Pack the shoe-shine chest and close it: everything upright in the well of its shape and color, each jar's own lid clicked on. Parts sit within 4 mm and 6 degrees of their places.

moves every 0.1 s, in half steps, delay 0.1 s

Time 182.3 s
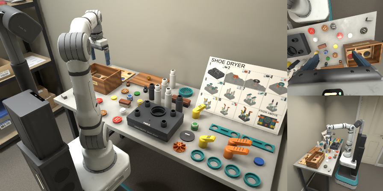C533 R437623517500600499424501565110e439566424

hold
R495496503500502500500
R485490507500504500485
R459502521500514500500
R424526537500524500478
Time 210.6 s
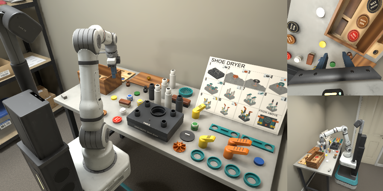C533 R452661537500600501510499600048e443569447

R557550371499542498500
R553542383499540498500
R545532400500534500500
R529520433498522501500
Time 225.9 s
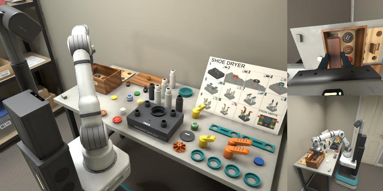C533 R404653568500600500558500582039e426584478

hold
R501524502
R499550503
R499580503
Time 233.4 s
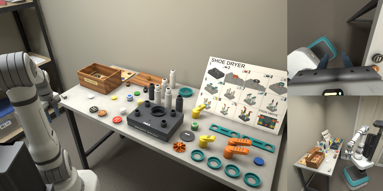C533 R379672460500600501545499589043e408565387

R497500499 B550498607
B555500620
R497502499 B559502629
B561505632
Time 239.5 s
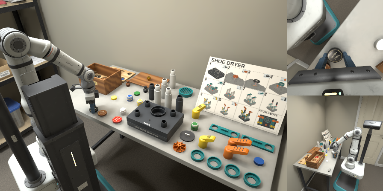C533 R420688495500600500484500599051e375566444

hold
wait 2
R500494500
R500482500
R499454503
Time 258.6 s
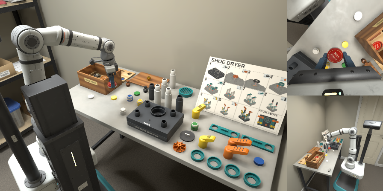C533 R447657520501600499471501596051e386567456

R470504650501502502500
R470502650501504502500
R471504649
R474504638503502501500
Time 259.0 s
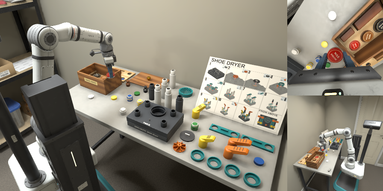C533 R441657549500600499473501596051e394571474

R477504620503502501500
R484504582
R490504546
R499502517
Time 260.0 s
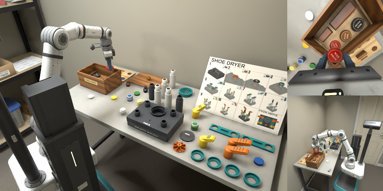C533 R438658567500600500473500596051e397577486

R499546503
R499574503
R501586502
R500584500
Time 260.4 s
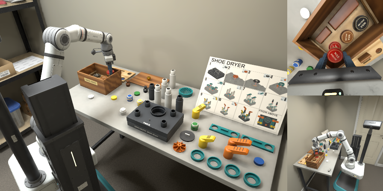C533 R438670568500600500473500596051e399579490

R500570500
R500548500
R500532500
R500516500
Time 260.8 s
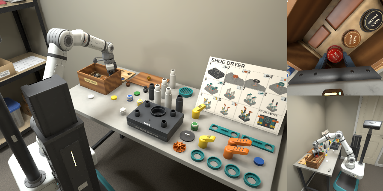C533 R438682568500600500473500596051e400581493

hold
hold
R500502500500502500510
R500502500500502500506
R500502500500500500500
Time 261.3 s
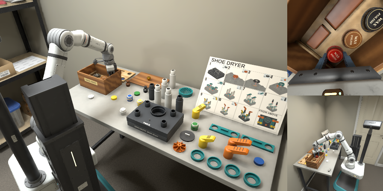C533 R438682568500600500474500597051e400581493

hold
hold
hold
hold
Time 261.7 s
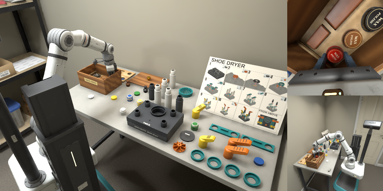C533 R438682568500600500474500596057e400581493

hold
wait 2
R500490500
R500478500
R499448498
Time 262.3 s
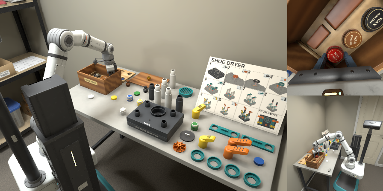C533 R438680568500600500474500596057e400581493

R499422498
R500398500
R500394500500500500497
R500412504500504500497
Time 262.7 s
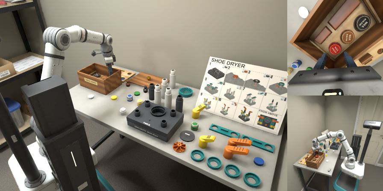C533 R438662568500600500474500596057e397577487

R502440515500512500500
R509478549498530501490
R513504583498550501475
R520524617500572500500
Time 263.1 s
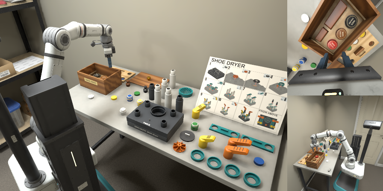C533 R439655576500600499493501600036e399581494

R525526633503584501490
R524526631503584501500
R521522616501574502500
R513514579500550500500
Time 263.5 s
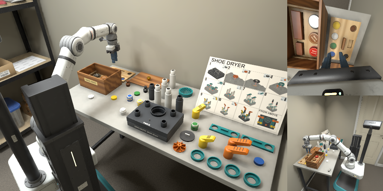C533 R444660601500600499546501589026e407601516

R508508544502528499500
hold
R500500504502504499500
hold
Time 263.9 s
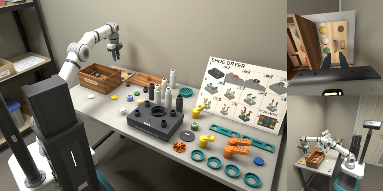C533 R445661607500600500557500582026e408608521

hold
hold
R500518500
R500542500
R500568500
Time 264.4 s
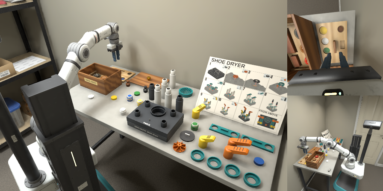C533 R445663607501600500557500582026e408608521

R499578498
R499580498
R500572500
R500554500
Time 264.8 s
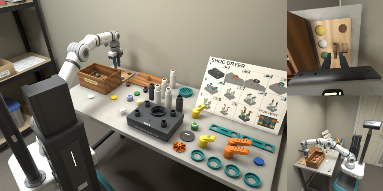C533 R444679606500600500557500582026e408609521

R500534500
R500516500
R500510500
hold
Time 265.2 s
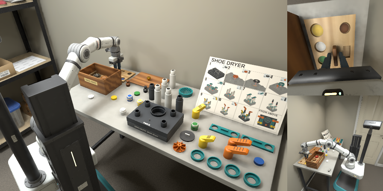C533 R445685607500600500557500582026e409610522

hold
hold
R500500500500500500474
hold
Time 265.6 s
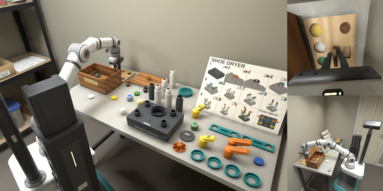C533 R444686607501600500557500582024e409610522

hold
hold
hold
hold
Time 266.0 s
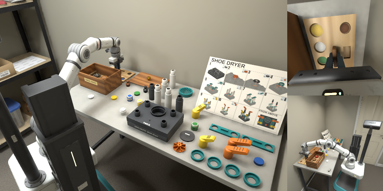C533 R444686606500600500557500582012e409610522

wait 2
R501492502
R501482502
R500452500
R499422498
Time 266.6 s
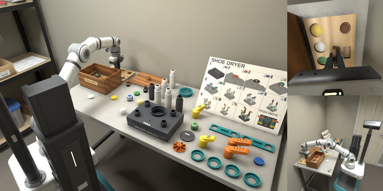C533 R445682607500600500557500582012e409609522

R499392498
R499380498
R498378497500496500500
R496390493500488500500
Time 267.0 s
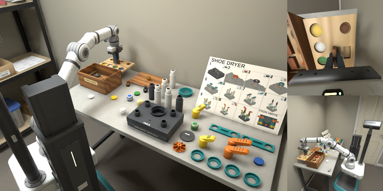C533 R444660607501600500557500582012e408607521

R489420486498466501500
R483452475498444501500
R476478468500424500500
R473488463500414500500
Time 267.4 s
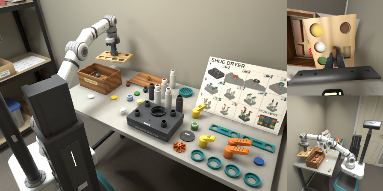C533 R441648602500600500525500597012e406602517

R473496463500410500500
R473500463500410500500
R473500460500410500500
R472498461499410498500
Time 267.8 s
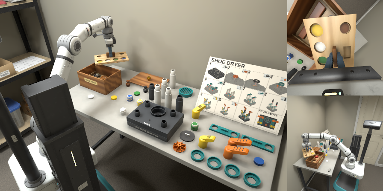C533 R436648595500600500463500593012e401591508

R473498463499410498500
R473498463499410498500
R473496463500408500500
R473496463500408500500
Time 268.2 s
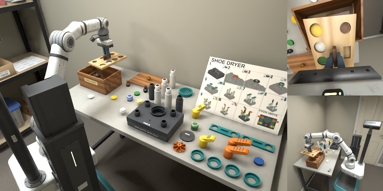C533 R430648587500600500415500553012e397584500

R473498463500410500500
R472498461499410498500
R472498461497410499500
R473498463499408498500
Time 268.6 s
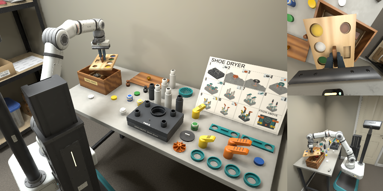C533 R425648580500600500400500493012e393579492

R474498462500408500500
R473500463500410500500
R474514465499416498500
R477530470499424498500
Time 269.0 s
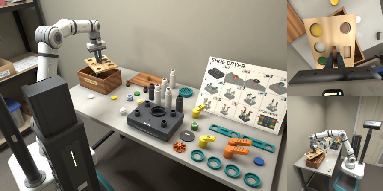C533 R419649572500600500423500436012e390575485

R484534477500446500500
R492528486500468500500
R497516495
R499504498500496500500
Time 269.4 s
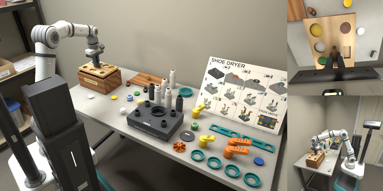C533 R417655569500600500443500418012e389574483

hold
hold
hold
R498500501507500500500
R498500504513500499500
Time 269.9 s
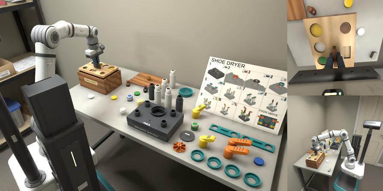C533 R417655569500600502443501418012e389573482

R498504501
R500508500504500500500
R501510495
R503504489
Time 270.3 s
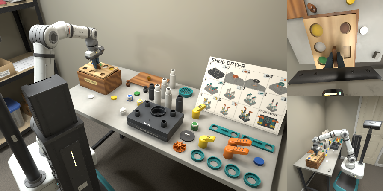C533 R417657569500600506443505418012e388572480

R503502489497500499500
R502504496493500500500
R499508498488500500500
R500510500488500500500
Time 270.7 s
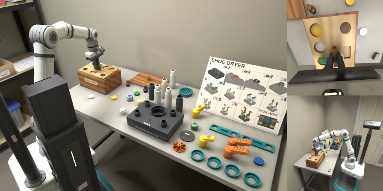C533 R417658569500600503443503418012e388573481

R500512500
R499514503
hold
hold
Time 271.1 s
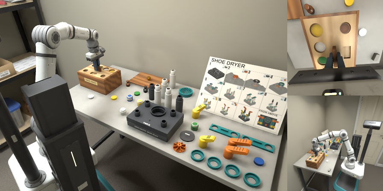C533 R417661569500600500443500418012e389574484

hold
hold
R500518500
R500538500
R500552500
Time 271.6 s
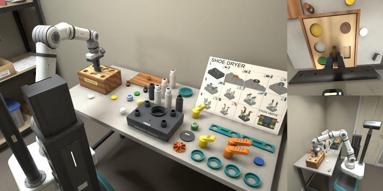C533 R417664569500600500443500418012e389575485

R500550500
R500540500
R500526500
hold
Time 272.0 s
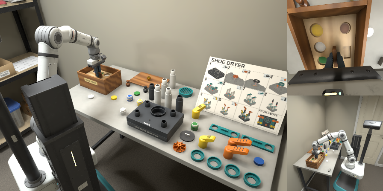C533 R417673569500600500443500418012e390576488

R500502500
R500502500
hold
hold
R500502500502500499510
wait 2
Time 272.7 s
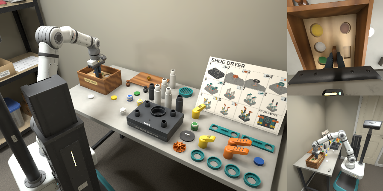C533 R417673569500600499443500418014e390576488

R500502500
hold
hold
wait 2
R500490500
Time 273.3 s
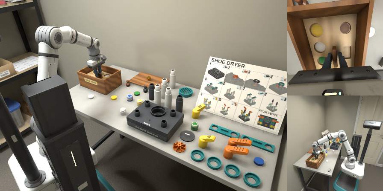C533 R417673569500600500443500418022e390576488

R500474500
R500444500
R501422497
R501416495
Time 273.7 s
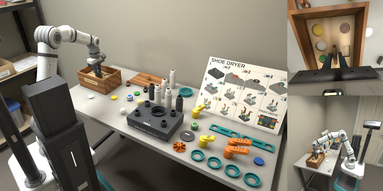C533 R417666569500600500443500418022e389574485

R506426487498500501509
R525454464
R546478437500502500521
R567496406
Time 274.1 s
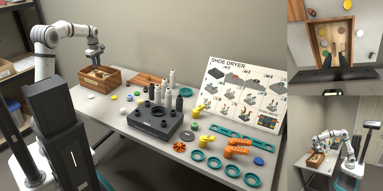C533 R420654564500600500443500418032e389572478

R578502387500502500516
R584512376
R583528379499502498500
R574558394
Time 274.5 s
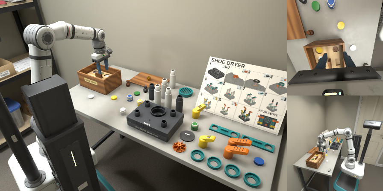C533 R435655542499600501442500418052e389568464

R562588413
R539602446
R518598472
R505572492
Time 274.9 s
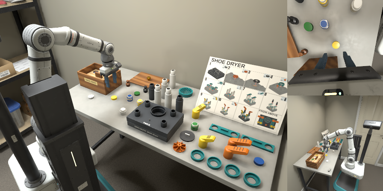C533 R446671527500600500442500419052e393569465

R502542499
R500516500
hold
R500500500
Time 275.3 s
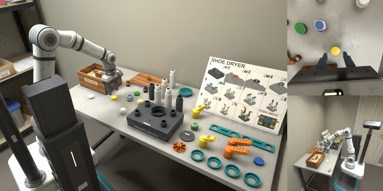C533 R446679526500600500442500419052e395569467

hold
hold
R499524498
R497546499
R497552499
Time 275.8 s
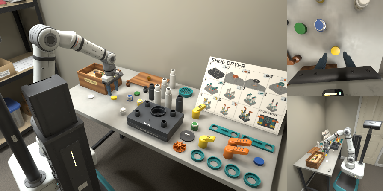C533 R446682526500600500442500419052e396570468

R497538499
R499522498
R500514500
hold
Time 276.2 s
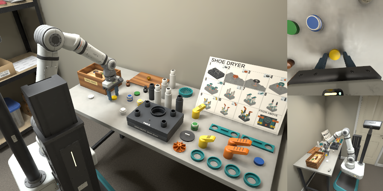C533 R445689526500600500442500419052e398571471

hold
hold
R500500500500500500473
hold
hold
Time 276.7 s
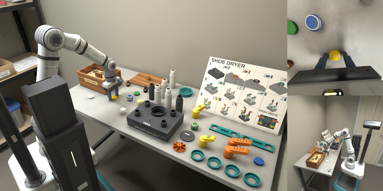C533 R445690526500600500442500419046e398571471

hold
hold
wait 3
R500486500
R502470499
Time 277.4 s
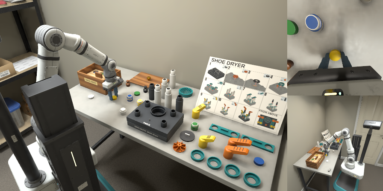C533 R445690526500600500442500419037e398571471

R507440496
R518422491
R551426476
R585450460
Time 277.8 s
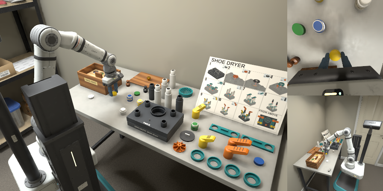C533 R448677525501600500442501419037e395569465

R621476445
R635490437
R635500437
R622502442499498498500
